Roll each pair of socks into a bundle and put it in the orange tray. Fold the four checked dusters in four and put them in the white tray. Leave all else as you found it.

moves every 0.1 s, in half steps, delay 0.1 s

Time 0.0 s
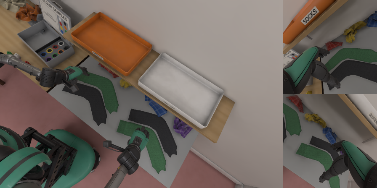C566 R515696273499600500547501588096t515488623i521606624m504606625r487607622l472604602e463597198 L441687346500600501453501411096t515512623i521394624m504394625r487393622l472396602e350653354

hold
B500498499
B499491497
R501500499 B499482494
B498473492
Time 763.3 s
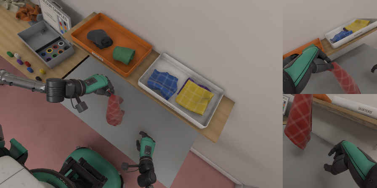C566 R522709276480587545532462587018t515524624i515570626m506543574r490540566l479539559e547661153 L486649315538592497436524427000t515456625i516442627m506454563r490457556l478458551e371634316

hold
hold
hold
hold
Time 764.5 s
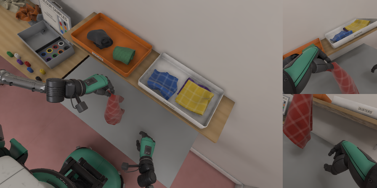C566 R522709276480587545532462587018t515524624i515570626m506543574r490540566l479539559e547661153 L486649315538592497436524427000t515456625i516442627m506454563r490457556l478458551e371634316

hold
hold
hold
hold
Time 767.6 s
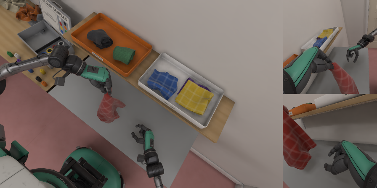C566 R517704286436560548548482586016t515525624i516568626m506543574r490540566l479539559e549665159 L482649317526592471403524492000t514456625i516442627m506454563r490457556l478458551e369643317

R495494513503500522500 L495500503500530500500
R494496512502500523500 L495500503500530500500
R495496511501502519500 L497498502500526500500
R495498506500500514500 L497500502500520500500
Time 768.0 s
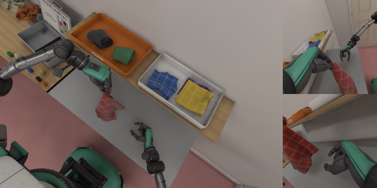C566 R515703289427548549551489585016t515525624i516568626m506543574r490540566l479539559e549667162 L480649318519592466404524514000t514456625i516442627m506454563r490457556l478458551e374644318

R498498504501500509500 L498500501500510500500
R498500501
hold
L499498498500500500500
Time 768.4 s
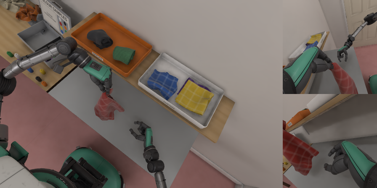C566 R515702290425543550552492585016t515525624i516568626m506543574r490540566l479539559e549669163 L480650318516592465405524520000t514456625i516442627m506454563r490457556l478458551e377644319

hold
hold
L500500500
hold
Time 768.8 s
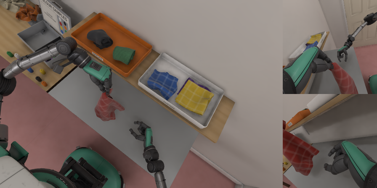C566 R515702290425544550552491585016t515525624i516568626m506543574r490540566l479539559e549669163 L480649318516592465405524520000t514456625i516442627m506454563r490457556l478458551e377644319

hold
hold
hold
hold
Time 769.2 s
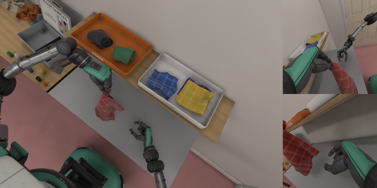C566 R515702290425544550552491585016t515525624i516568626m506543574r490540566l479539559e549669163 L480650318516592465405524520000t514456625i516442627m506454563r490457556l478458551e377644319

hold
hold
hold
hold
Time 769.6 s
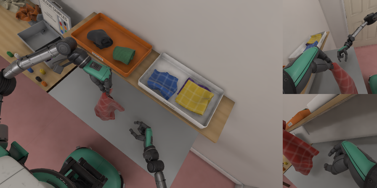C566 R515702290425544550552491585016t515525624i516568626m506543574r490540566l479539559e549669163 L480650318516592465405524520000t514456625i516442627m506454563r490457556l478458551e377644319

hold
hold
L500498500500502500500
L500500500506508501500
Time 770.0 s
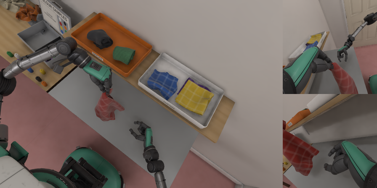C566 R515702290425544550552491585016t515525624i516568626m506543574r490540566l479539559e549669163 L480650318516592465405524520000t514456625i516442627m506454563r490457556l478458551e377644319

L501500497510516500500
L501500497514522503500
L499500496517528503500
L499502496518530502500
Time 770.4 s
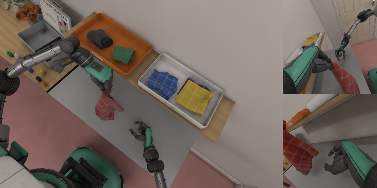C566 R515702290425544550552491585016t515525624i516568626m506543574r490540566l479539559e549669163 L480650318512595470408522531000t514456625i516442627m506454563r490457556l478458551e380644319

L499502496520530501500e526486502
L499500496519530499500
L498500494518530497500
L498500494518530497500
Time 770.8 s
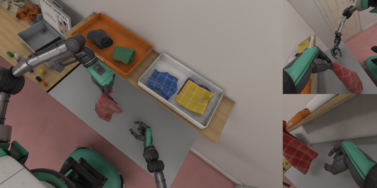C566 R515702290425544550552491585016t515525624i516568626m506543574r490540566l479539559e549669163 L480650317506598481417515554000t514456625i516442627m506454563r490457556l478458551e386642320

L499502496518530497500
L499502496517530496500
L498502497517530493500
L497502495516530491500
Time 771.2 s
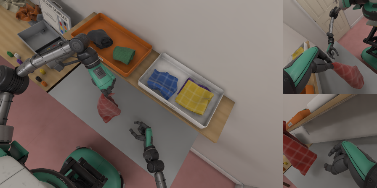C566 R515702290425544550552491585016t515525624i516568626m506543574r490540566l479539559e549669163 L479651317507600495434508575000t514456625i516442627m506454563r490457556l478458551e391641320

L497502495516530491500
L497502495516530491500e507494500
L497502495513530491500
L495502496513530491500
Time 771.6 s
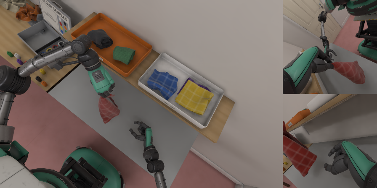C566 R515702290425544550552491585016t515525624i516568626m506543574r490540566l479539559e549669163 L479652316513599505453502588000t514456625i516442627m506454563r490457556l478458551e393641320

L496502498514532488500
L496502498513532486500
L496502498511530488500
L496502498511530488500
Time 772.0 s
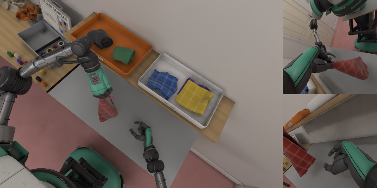C566 R515702290425544550552491585016t515525624i516568626m506543574r490540566l479539559e549669163 L479652316524597510476496597000t514456625i516442627m506454563r490457556l478458551e394642320

L496504498511530488500e497502499
L496502498508530487500
L496502498507530485500
L496504498507530485500
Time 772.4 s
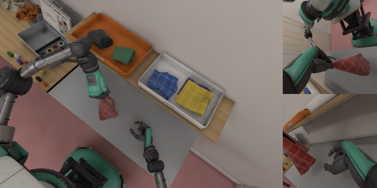C566 R515702290425544550552491585016t515525624i516568626m506543574r490540566l479539559e549669163 L478653315536593510498491600000t514456625i516442627m506454563r490457556l478458551e393643320

L494504499507532485500
L496502501506532484500
L496502501504530485500
L496504501503530486500e498504501
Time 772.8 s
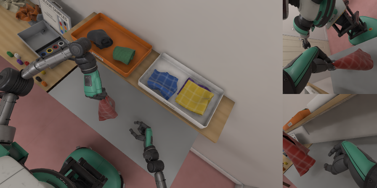C566 R515702290425544550552491585016t515525624i516568626m506543574r490540566l479539559e549669163 L478653315548587504520485597000t514456625i516442627m506454563r490457556l478458551e393645320

L497502499501530484500
L497502499503526486500
L497502499503520491500
L499500498501512494500
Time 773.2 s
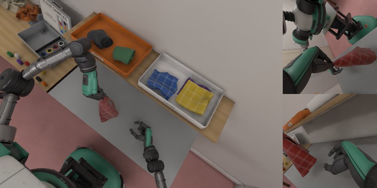C566 R515702290425544550552491585016t515525624i516568626m506543574r490540566l479539559e549669163 L478654315557582495537480591000t513456625i516442627m506454563r490457556l478458551e393647320

L500500500
hold
hold
hold
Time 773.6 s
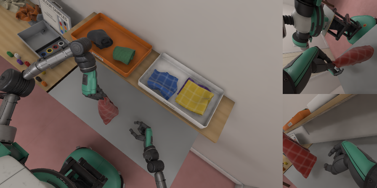C566 R515702290425544550552491585016t515525624i516568626m506543574r490540566l479539559e549669163 L478654315558581492540479589000t513456625i516442627m506454563r490457556l478458551e393647320

hold
hold
hold
hold
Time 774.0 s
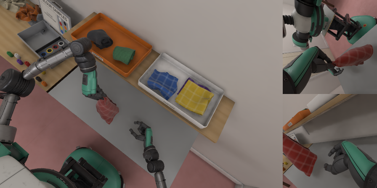C566 R515702290425544550552491585016t515525624i516568626m506543574r490540566l479539559e549669163 L478654315558581493540479589000t513456625i516442627m506454563r490457556l478458551e393647320

hold
hold
hold
hold
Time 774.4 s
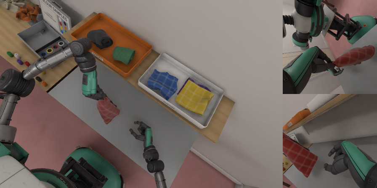C566 R515702290425544550552491585016t515525624i516568626m506543574r490540566l479539559e549669163 L478654315558581493540479589000t513456625i516442627m506454563r490457556l478458551e393647320

hold
hold
hold
hold
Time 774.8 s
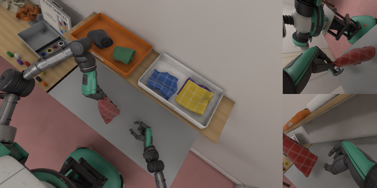C566 R515702290425544550552491585016t515525624i516568626m506543574r490540566l479539559e549669163 L478654315558581493540479589000t513456625i516442627m506454563r490457556l478458551e393647320

hold
hold
hold
hold
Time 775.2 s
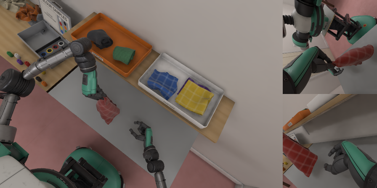C566 R515702290425544550552491585016t515525624i516568626m506543574r490540566l479539559e549669163 L478654315558581493540479589000t513456625i516442627m506454563r490457556l478458551e393647320

hold
hold
hold
hold
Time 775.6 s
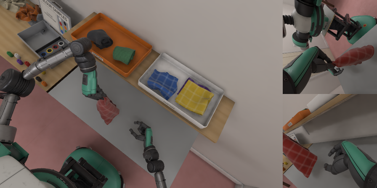C566 R515702290425544550552491585016t515525624i516568626m506543574r490540566l479539559e549669163 L478654315558581493540479589000t513456625i516442627m506454563r490457556l478458551e393647320

hold
hold
hold
hold
R493478505499500503500
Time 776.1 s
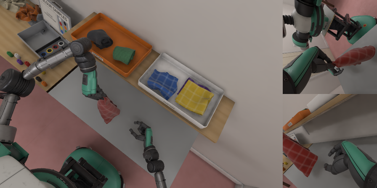C566 R515702290425544550552491585016t515525624i516568626m506543574r490540566l479539559e549669163 L478654315558581493540479589000t513456625i516442627m506454563r490457556l478458551e393647320

R485454510501502504500e511466512
R478434518500504507500e513460518
R472422519500504510500
R469418522501504512500
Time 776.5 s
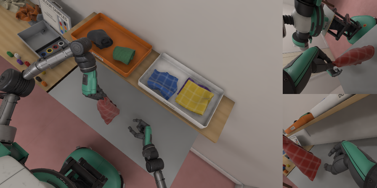C566 R512694292424541551553493585016t515525624i516568626m506543574r490540566l479539559e551664165 L478654315558581493540479589000t513456625i516442627m506454563r490457556l478458551e393647320

R468418524501504512500
R463422528502504513500
R459426528502506513500
R461438527502506513500
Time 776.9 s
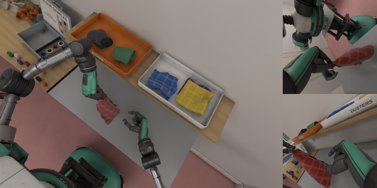C566 R505676297423534553556497583016t515525624i516568626m506543574r490540566l479539559e552665170 L478654315558581493540479589000t513456625i516442627m506454563r490457556l478458551e393647320

R467454523502504510500
R480474514502502506500
hold
hold
